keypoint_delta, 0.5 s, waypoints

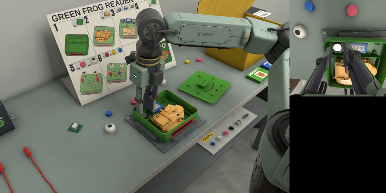R -5 497 557, -7 100 -6, 75 9 66, 25. Camera 555, -1 64 77, 100 1 0

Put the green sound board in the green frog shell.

R465466476461496538495498541
